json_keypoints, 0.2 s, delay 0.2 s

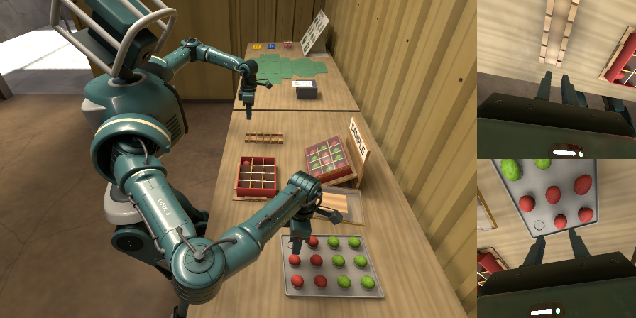R 425 -337 93, -1 0 -100, -26 -97 0, 47. L 419 297 140, -1 -1 -100, -24 -97 1, 20. Base. Camera 224 -758 746, 10 78 -62, 99 -16 -4
{"right": {"points": [426.5, -336.5, 212.5, 433.8, -304.4, 92.4, 416.8, -368.7, 92.6]}, "left": {"points": [419.9, 297.8, 260.0, 414.3, 277.7, 140.1, 424.0, 316.3, 139.8]}, "base": [0.0, 0.0, 0.000]}

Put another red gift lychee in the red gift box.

{"right": {"points": [427.0, -347.1, 187.2, 434.5, -315.5, 66.9, 417.4, -379.8, 67.4]}, "left": {"points": [420.0, 297.8, 259.9, 414.4, 277.7, 140.0, 424.1, 316.3, 139.7]}, "base": [-0.1, 0.2, 0.000]}
